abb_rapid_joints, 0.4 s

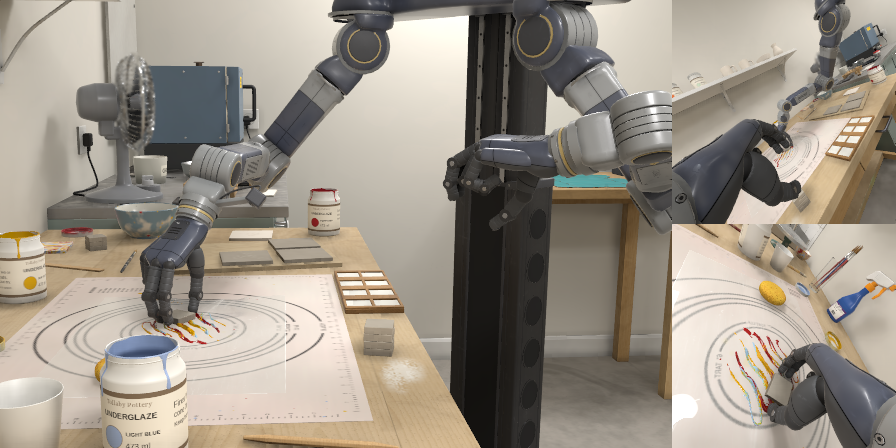R joints 39 42 -77 79 26 -56 24, 570 -123 877, 0 0 -100, 97 25 0, 47, tips 15 16 124, 23 78 126, 7 77 125, -10 40 66, -21 39 59. L joints 85 42 -61 88 112 -105 -69, 363 272 1061, 0 -56 -83, -22 81 -55, 50, tips 15 -14 125, 24 -79 125, 6 -79 125, -10 -40 66, -21 -39 59. Torso joints 672. Base. Camera 1186 841 1206, -69 -70 -17, -71 70 0
T_ROB_R: MoveAbsJ [38.5,41.7,-76.6,79.5,25.9,-56.1,24.1], vmax, fine, tool0;
T_ROB_R: g_MoveTo 46.9;
T_ROB_R: Set_thumb [15.1,15.8,124.2];
T_ROB_R: Set_index [23.1,78.0,125.8];
T_ROB_R: Set_middle [6.8,77.3,125.0];
T_ROB_R: Set_ring [-9.7,40.5,65.8];
T_ROB_R: Set_little [-21.0,39.4,59.3];
T_ROB_L: MoveAbsJ [85.0,42.1,-61.1,88.4,112.2,-105.1,-68.7], vmax, fine, tool0;
T_ROB_L: g_MoveTo 49.6;
T_ROB_L: Set_thumb [15.3,-14.3,124.5];
T_ROB_L: Set_index [23.9,-79.0,125.0];
T_ROB_L: Set_middle [6.5,-78.8,125.2];
T_ROB_L: Set_ring [-9.8,-39.9,65.8];
T_ROB_L: Set_little [-20.9,-38.8,59.4];
Set_torso [671.9];
Set_base [0.0,0.0,0.0];

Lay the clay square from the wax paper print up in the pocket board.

T_ROB_R: MoveAbsJ [38.4,41.3,-76.7,78.9,25.6,-55.5,24.1], vmax, fine, tool0;
T_ROB_R: g_MoveTo 31.0;
T_ROB_R: Set_thumb [14.9,22.8,124.4];
T_ROB_R: Set_index [23.9,70.1,125.0];
T_ROB_R: Set_middle [6.8,68.3,125.1];
T_ROB_R: Set_ring [-9.8,40.6,65.0];
T_ROB_R: Set_little [-21.7,39.5,58.8];
T_ROB_L: MoveAbsJ [84.8,42.2,-61.1,88.2,112.2,-105.0,-68.7], vmax, fine, tool0;
T_ROB_L: g_MoveTo 49.2;
T_ROB_L: Set_thumb [15.3,-14.9,124.5];
T_ROB_L: Set_index [23.9,-78.3,125.2];
T_ROB_L: Set_middle [6.4,-78.9,125.0];
T_ROB_L: Set_ring [-10.0,-39.9,66.3];
T_ROB_L: Set_little [-21.4,-38.8,59.5];
Set_base [-0.1,0.1,0.0];
